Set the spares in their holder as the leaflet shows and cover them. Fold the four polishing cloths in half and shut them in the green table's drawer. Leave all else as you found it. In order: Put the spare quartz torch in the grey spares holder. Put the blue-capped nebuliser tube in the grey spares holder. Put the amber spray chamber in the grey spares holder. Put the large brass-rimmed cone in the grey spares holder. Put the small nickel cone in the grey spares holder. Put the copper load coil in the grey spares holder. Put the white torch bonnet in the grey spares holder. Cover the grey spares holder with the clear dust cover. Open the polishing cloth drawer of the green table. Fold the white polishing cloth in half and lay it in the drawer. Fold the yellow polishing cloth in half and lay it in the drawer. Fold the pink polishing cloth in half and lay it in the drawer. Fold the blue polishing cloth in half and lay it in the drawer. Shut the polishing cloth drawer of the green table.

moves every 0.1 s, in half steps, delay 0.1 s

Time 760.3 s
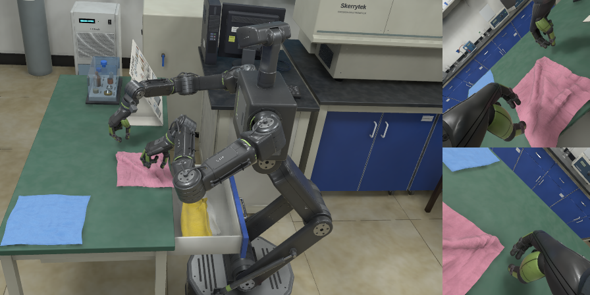C533 R418760657524597505405524480016t515532624i524563625m506563626r490540566l478539559e482721715 L459756604500600500600500497034t515478624i523429625m506428625r490459566l478461560e496716527

B457514500
B449516499
B444518499
B443518499
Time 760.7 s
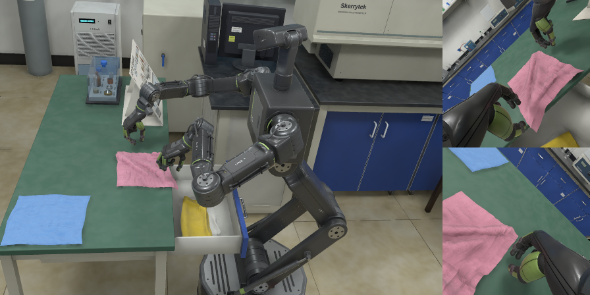C533 R437759654523597505405524480016t515532624i524563625m506563626r490540566l478539559e500721712 L478756600500600500600500497034t515478624i523429625m506428625r490459566l478461560e514716523

B446517500
B453515500
B463512500
B474509500
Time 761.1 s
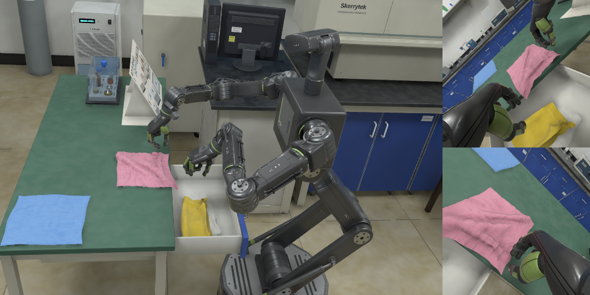C533 R462759649523597505405524480016t515532624i524563625m506563626r490540566l478539559e524721707 L503756596500600500600500496034t515478624i523429625m506428625r490459566l478461560e538716519

B487504500
hold
hold
hold
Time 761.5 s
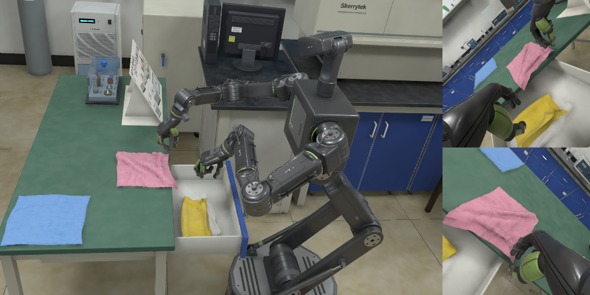C533 R469759647523597505405524480016t515532624i524563625m506563626r490540566l478539559e532721705 L510756594499600500600501496034t515478624i523429625m506428625r490459566l478461560e545716517

hold
hold
hold
hold
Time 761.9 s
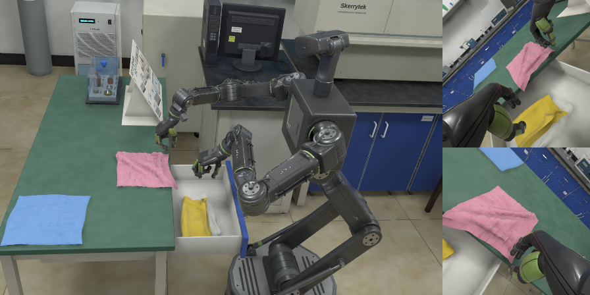C533 R468759648523597505405524480016t515532624i524563625m506563626r490540566l478539559e531721706 L509756594500600500600500496034t515478624i523429625m506428625r490459566l478461560e545716517

hold
hold
R497502498
R491506495500502500500
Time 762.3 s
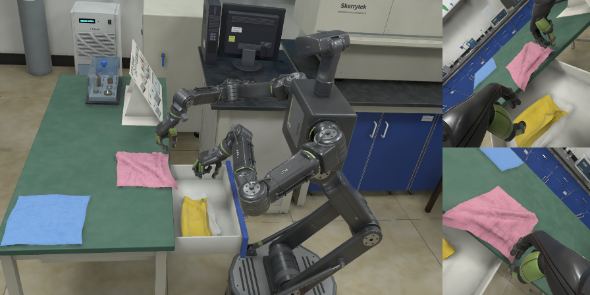C533 R468759648524597505405524480016t515532624i524563625m506563626r490540566l478539559e531721706 L509756594500600500600500496034t515478624i523429625m506428625r490459566l478461560e545716517

R485512494500504500500
R483516493
R485518494500502500500
R487520495
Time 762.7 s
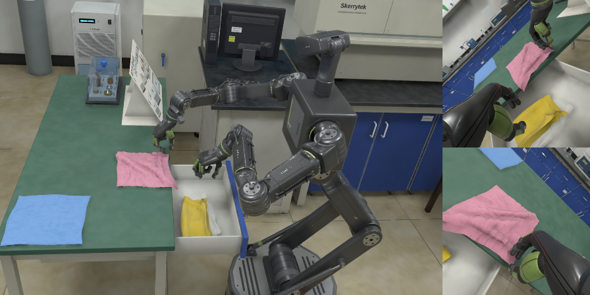C533 R465762647524597505405524482016t515532624i524563625m506563626r490540566l478539559e530722703 L509756594500600500600500496034t515478624i523429625m506428625r490459566l478461560e545716517

R491522495
R493522496
R497518498
R499514497
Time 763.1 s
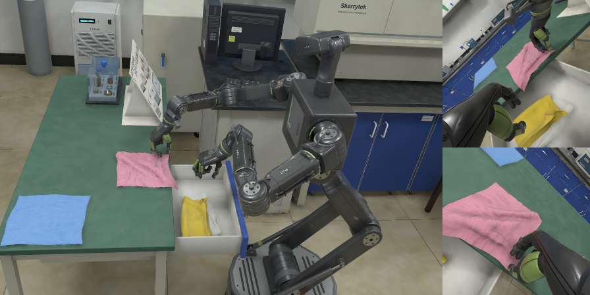C533 R462767646524597504405525482016t515532624i524563625m506563626r490540566l478539559e530724700 L509756594500600500600500496034t515478624i523429625m506428625r490459566l478461560e545716517

R501508498
hold
hold
hold
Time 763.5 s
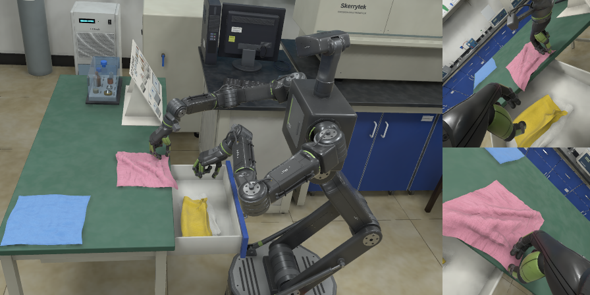C533 R462770646524597504405524482016t515532624i524563625m506563626r490540566l478539559e530725700 L509756594500600500600500496034t515478624i523429625m506428625r490459566l478461560e545716517

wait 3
R503500499
R503502499
R503502499
R504502500500502500500
hold
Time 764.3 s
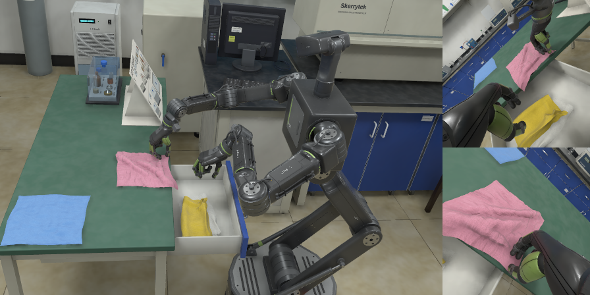C533 R462770645524597504405524482015t515532624i524562625m506562625r490540566l478539559e530725700 L509756594500600500600500496034t515478624i523429625m506428625r490459566l478461560e545716517

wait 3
R504502500i499500501m500499500
R509504501
R513502501
R519504504
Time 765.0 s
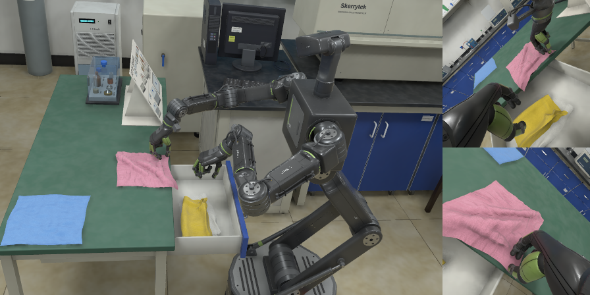C533 R462770645523597504404523483015t515532624i523563626m506562625r490540566l478539559e530725700 L509756594500600500600500496034t515478624i523429625m506428625r490459566l478461560e545716517

R521504503m500501500
R526502503i501498499
R529502503
R526500503i500498499
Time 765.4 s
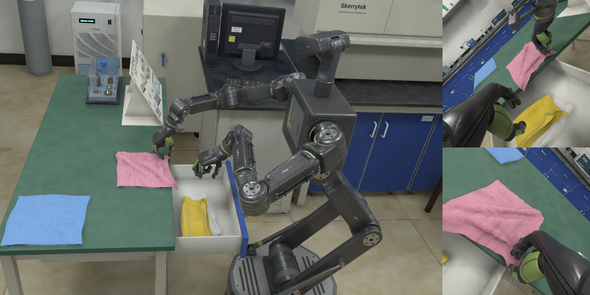C533 R465770646523597504404524483015t515532624i523563626m506562625r490540566l478539559e532726702 L509756594500600500600500496034t515478624i523429625m506428625r490459566l478461560e545716517

R522498501i500499500
R520496502
R516498500
R513500501
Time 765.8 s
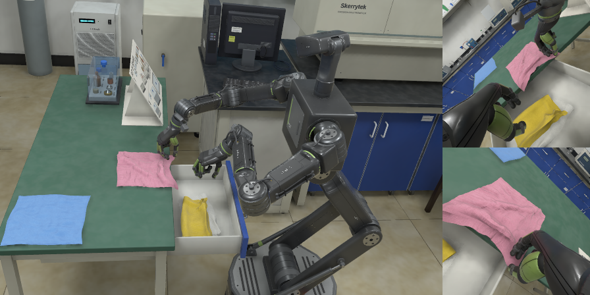C533 R470770647524597504404524483015t515532624i524561625m506563625r490540566l478539559e534726705 L509756594500600500600500496034t515478624i523429625m506428625r490459566l478461560e545716517

R509500501
Ri500501500
hold
hold
R501494498
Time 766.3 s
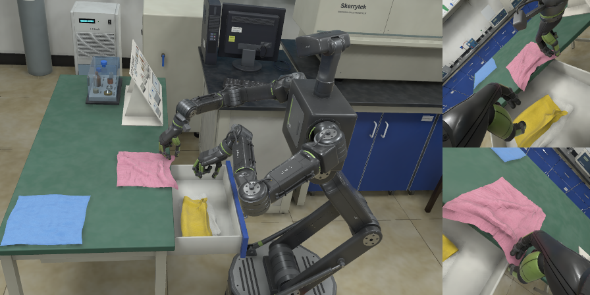C533 R472770647524597504404524483015t515532624i524562625m506563625r490540566l478539559e534727706 L509756594500600500600500496034t515478624i523429625m506428625r490459566l478461560e545716517

R501488498
R497486498
R491488499
R486494496
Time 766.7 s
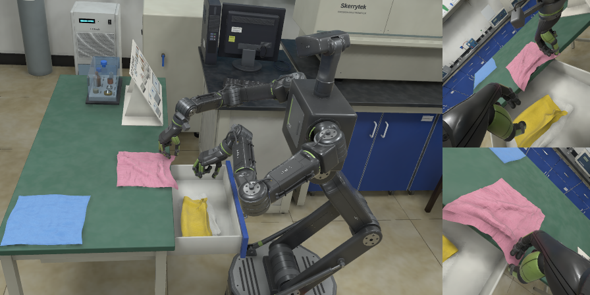C533 R471768647524597504404524483015t515532624i524562625m506563625r490540566l478539559e534726706 L509756594500600500600500496034t515478624i523429625m506428625r490459566l478461560e545716517

R483496497
R486500496
R488502497
R492506498502498501500
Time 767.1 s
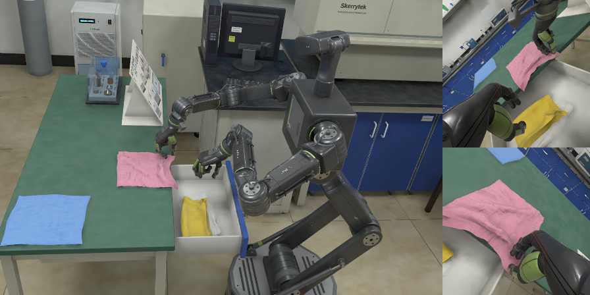C533 R467768646524597504405525483015t515532624i524562625m506563625r490540566l478539559e532726703 L509756594500600500600500496034t515478624i523429625m506428625r490459566l478461560e545716517

R497506498
R500504500
hold
hold
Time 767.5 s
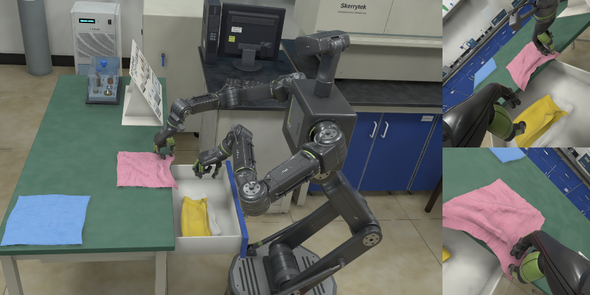C533 R466770646524597505405524482015t515532624i524562625m506563625r490540566l478539559e532726702 L509756594500600500600500496034t515478624i523429625m506428625r490459566l478461560e545716517

hold
hold
R503500499
R503502499
hold
R504504500
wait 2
R504502500
R509502501
R515502502
R520502502
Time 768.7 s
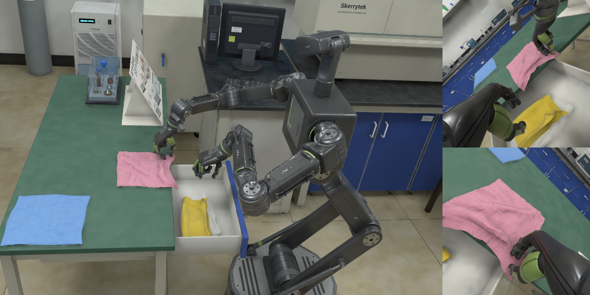C533 R466770646523597505404524482015t515532624i524562625m506562625r490540566l478539559e532726703 L509756594500600500600500496034t515478624i523429625m506428625r490459566l478461560e545716517

R522502501
R522500501
R520500502i499499500
R515500502
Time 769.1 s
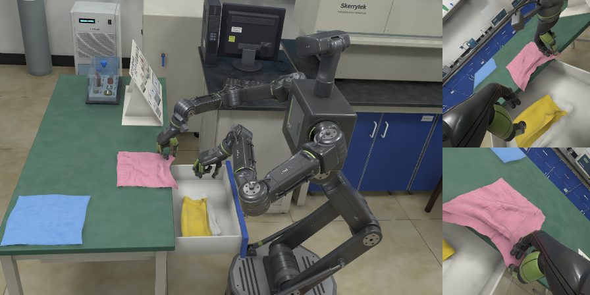C533 R469770646523597505404524482016t515532624i524563626m506562625r490540566l478539559e534727705 L509756594500600500600500496034t515478624i523429625m506428625r490459566l478461560e545716517

R512500500i499498500
Ri500498500
hold
Ri500498499
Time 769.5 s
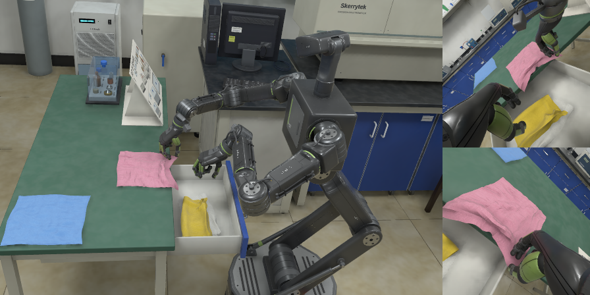C533 R472770646523597505404524483015t515532624i523563626m506562625r490540566l478539559e534727706 L509756594500600500600500496034t515478624i523429625m506428625r490459566l478461560e545716517

Ri500498499
hold
hold
Ri501501500
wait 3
Ri500501501
Rt500499500i500502501 Li500499500
R502492501499500502500 L502500501501500503500
R502486501498500503500t500497500i500505500m500502500 L501500503500500507500t500501500m500499500
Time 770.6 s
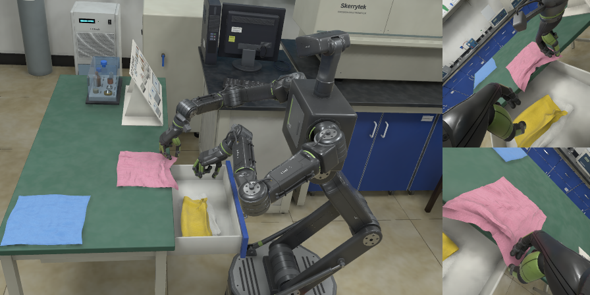C533 R472770647524597505405524482015t515532624i524561625m506562625r490540566l478539559e534727706 L509756594500600500600500496035t515478624i523428625m506428625r490459566l478461560e545716517

R503480499499500506500i500503500 L499502502500500512500
R505472499499500509500t500496500i500503500m500504500 L498504503500502516500t500502500i500498500m500498500
R504470500497500512500 L497504505502502520500
R506472501496498514500t500497500i500502500m500503500 L499504506501502522500t501502500
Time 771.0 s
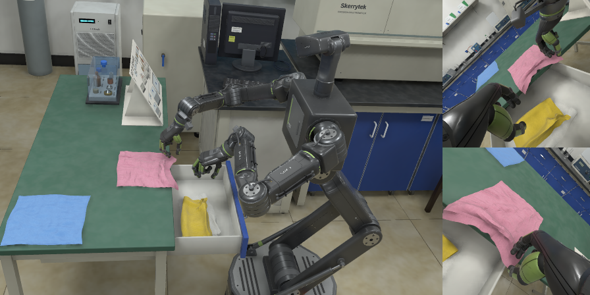C533 R472766647519598504404520482021t515529624i524566626m506565625r490540566l478539559e535726707 L508757595492600500600508496037t514479624i524427625m506427625r490459566l478461560e545718517

R509480501496498514500 L498506503501500522500
R510486499495498516500t501498500i500502500m500502500 L498506503502500520500
R513492501496498519500 L496508502502502517500
R518494501496498519500t500498500i500502500m500502500 L496506502500502516500i500499500m500499500
